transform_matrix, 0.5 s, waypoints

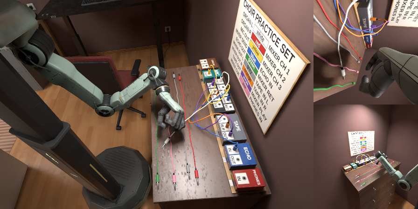R 81 -514 93, -82 8 -56, -11 -99 2, 10, tips 22 36 129, 23 77 131, 8 53 89, -13 48 80. Base. Camera -319 -712 797, 57 32 -76, 36 -92 -12
matrix: 0.558 -0.107 -0.823 0.081 -0.077 -0.994 0.077 -0.514 -0.826 0.021 -0.563 0.093; gripper: 0.010; thumb: 0.022 0.036 0.129; index: 0.023 0.077 0.131; middle: 0.008 0.053 0.089; ring: -0.013 0.048 0.080
base: 0.000 0.000 0.000

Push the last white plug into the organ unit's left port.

matrix: 0.542 -0.214 -0.813 0.071 -0.134 -0.977 0.168 -0.506 -0.830 0.018 -0.558 0.057; ring: -0.013 0.048 0.079
